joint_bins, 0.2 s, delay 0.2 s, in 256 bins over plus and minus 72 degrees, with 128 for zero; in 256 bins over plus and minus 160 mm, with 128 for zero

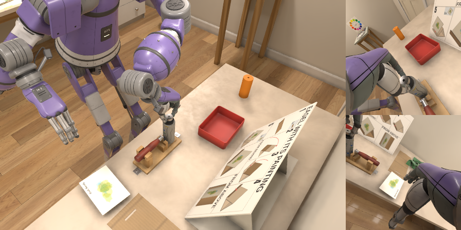R joints 0 45 49 144 62 -96 14, 317 -366 208, 0 0 -100, 100 0 0, 96, tips 15 -12 123, 21 106 124, 4 106 125, -13 107 122. L joints 109 -17 -100 56 79 -115 160, 473 -86 145, 0 0 -100, -3 -100 0, 11, tips 14 -30 124, 15 -65 125, 7 -45 62, -10 -43 56. Torso joints 452. Base. Camera 887 -520 803, -46 50 -74, 72 69 2

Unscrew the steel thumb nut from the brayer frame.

128 128 128 128 128 128 128 255 128 128 128 128 128 128 128 128 128 128 128 128 130 132 126 141 123 132 119 45 129 131 128 128 125 128 128 128 128 128 128 128 128 128 128 128
